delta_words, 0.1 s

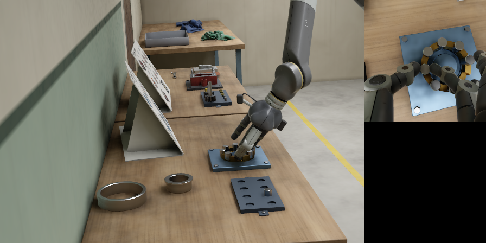R 146 561 1638, -55 82 14, 20 -4 98, 15, tips 0 -20 176, 30 94 177, 0 17 178, -30 102 174. Base. Camera 612, -2 27 96, 100 6 0

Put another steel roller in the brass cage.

R right 1 down 2 close 1t500499500i500500500m500501500r500499500 B500500500
